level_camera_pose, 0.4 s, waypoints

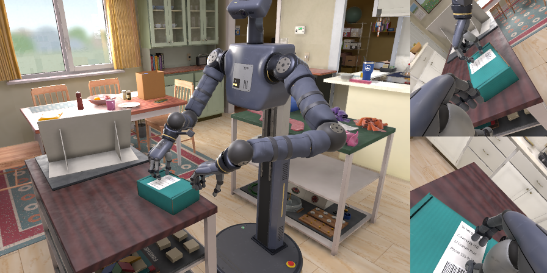R -184 545 1062, 0 100 1, -67 1 -74, 31, tips 15 24 124, 24 70 126, 6 69 125, -10 41 66, -21 39 60. L 0 506 873, -13 98 11, 73 17 -66, 40, tips 15 -19 124, 21 -74 126, 4 -74 125, -12 -75 122, -27 -77 109. Base. Camera 1468, -1 34 94, 100 2 0
R454636515500600501433501426031t500500500i500500500m500500500r500500500l500500500 L500627468487598511573517434040t500500500i500500500m500500500r500500500l500500500 B500500500

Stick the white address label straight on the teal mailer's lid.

R454636515500600500433500426031m500501500 Li500500499
